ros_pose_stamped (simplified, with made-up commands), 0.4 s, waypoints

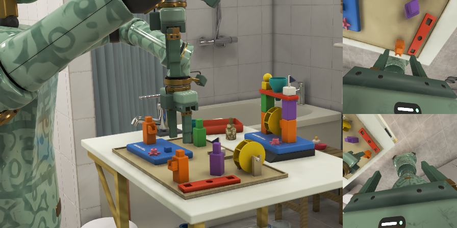R 411 13 339, 0 0 -100, 0 -100 0, 110. L 436 251 131, 0 1 -100, 45 -89 -1, 56. Base. Camera 342 -1116 485, 5 98 -21, 100 -6 -4
right_pose: {position: {x: 0.4114, y: 0.0134, z: 0.3395}, orientation: {x: 1.000, y: 0.000, z: -0.001, w: 0.000}}
right_gripper: {position: 0.1100}
left_pose: {position: {x: 0.4361, y: 0.2513, z: 0.1305}, orientation: {x: -0.972, y: -0.233, z: -0.002, w: 0.005}}
left_gripper: {position: 0.0565}
base: {forward: 0.0000, left: 0.0000, turn_left: 0.000}

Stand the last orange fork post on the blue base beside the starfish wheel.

right_pose: {position: {x: 0.4112, y: 0.0139, z: 0.3396}, orientation: {x: 1.000, y: 0.000, z: -0.001, w: 0.000}}
left_pose: {position: {x: 0.4350, y: 0.2533, z: 0.0690}, orientation: {x: -0.968, y: -0.251, z: -0.001, w: 0.002}}
base: {forward: 0.0001, left: -0.0001, turn_left: 0.000}
